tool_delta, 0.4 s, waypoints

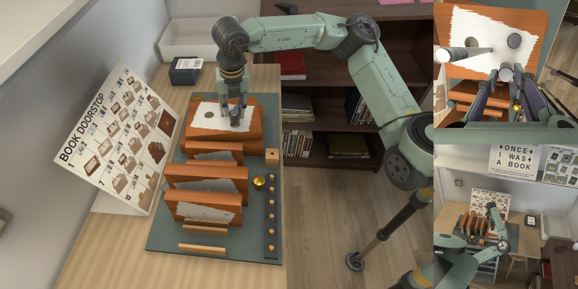R -1 544 597, -1 99 10, 100 0 7, 30. Base. Camera 1570, -8 76 65, 100 10 0

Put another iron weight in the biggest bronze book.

R500500502500500502471 B500500500
